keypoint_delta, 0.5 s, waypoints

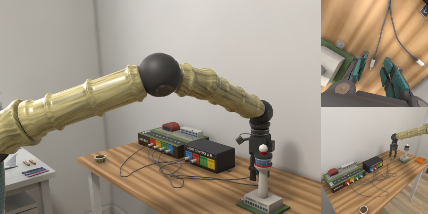R 331 542 1264, 0 100 0, 57 0 82, 44. Camera 594, -1 21 98, 100 5 0

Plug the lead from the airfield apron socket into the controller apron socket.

R499513499514501521486501480
